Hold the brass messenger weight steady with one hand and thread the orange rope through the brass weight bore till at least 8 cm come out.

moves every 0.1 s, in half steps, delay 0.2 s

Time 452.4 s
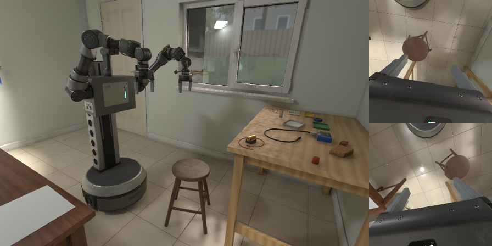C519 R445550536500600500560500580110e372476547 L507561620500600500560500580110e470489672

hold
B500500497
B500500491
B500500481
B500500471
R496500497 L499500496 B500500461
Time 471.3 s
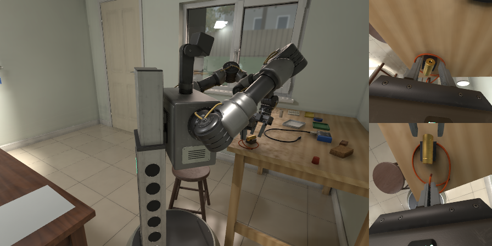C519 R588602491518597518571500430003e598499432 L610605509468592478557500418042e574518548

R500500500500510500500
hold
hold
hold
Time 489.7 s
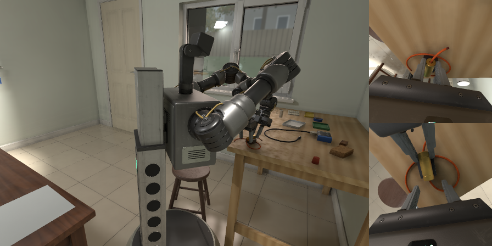C519 R594607498521597515557500418056e598506439 L609606508468592478557500418025e574519549

R492490490500492500500
R486484485502480498500
R487484481503464496500
R493488481505450497500
R498492479505440497500
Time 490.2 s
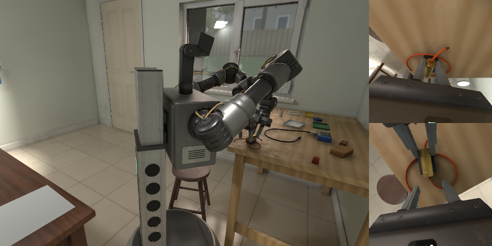C519 R593605496521596517564500423056e599505437 L609606508468592478557500418025e574519549

R497494481505442497500e524498445
R498496487502462498500
R499498496
R500500500500498500500
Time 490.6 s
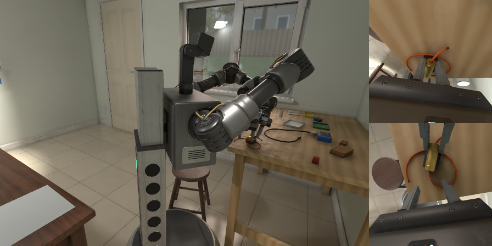C519 R592603492515595527588500452056e603504427 L609606508468592478557500418025e574519549

hold
hold
R505502495502472500472
R510504490504446501500
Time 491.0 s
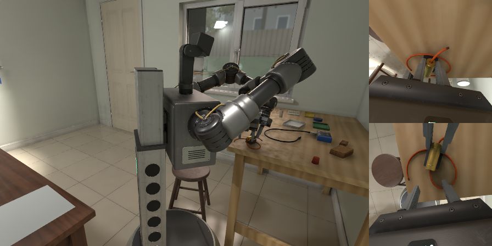C519 R592603492514595527589500455056e604503426 L609606508468592478557500418025e574519549

R515506484506430501500
R513508484506428501500e538530436
R513506484506428501500e531526442
R511506484506430501500e523524451 L498500500
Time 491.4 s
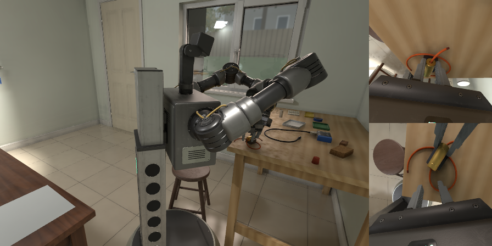C519 R594604490503594533599501488029e609507418 L609606508468592478557500418025e574519549

R513506484506430501500e520522459
R513508482506432501500e515522470
R511510486506442501500e511518482
R508516487504454501500
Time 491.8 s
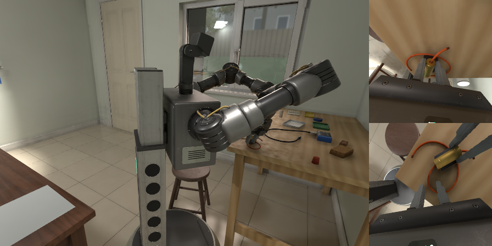C519 R596605487486593534593501536028e614512408 L609606508468592478557500418025e574519549

R503522492502472500500
R503526496500486500500
R500524500
R500518500
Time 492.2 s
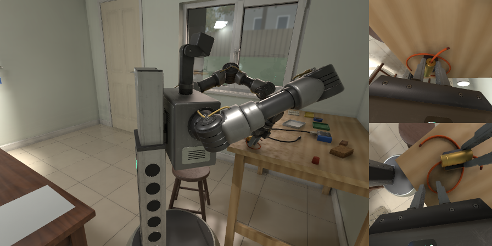C519 R598609485476592531580500560028e616516406 L609606508468592478557500418025e574519549

R500510500
hold
hold
hold
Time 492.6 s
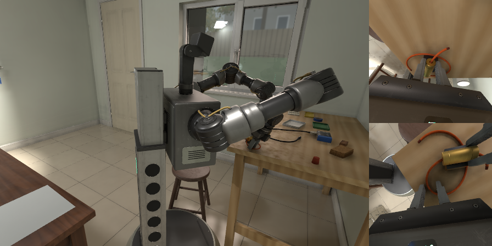C519 R598612485476592531579500561028e617518407 L609606508468592478557500418025e574519549

R498498500500500500472
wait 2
R500500500
hold
L500500500
hold
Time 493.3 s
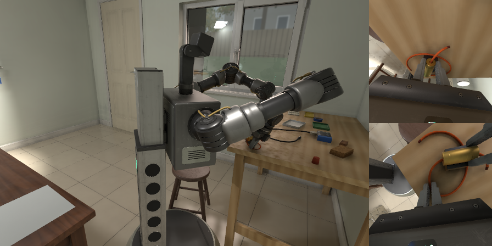C519 R598612485476592531579500561004e617518407 L609606508468592478557500418025e574519549

hold
R498498502500506500500
R493496505500518500500
R488494508498536498500
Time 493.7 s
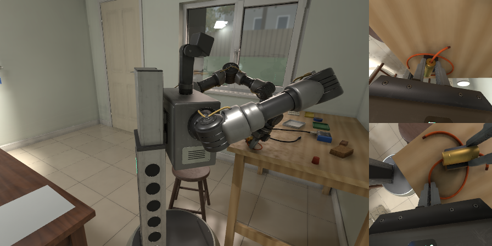C519 R598612485476592531579500561004e617518407 L609606508468592478557500418025e574519549

R484492509496554497500
R481490513494564497500e485474528
R481488517494566499500e479468541
R484490520494566499500
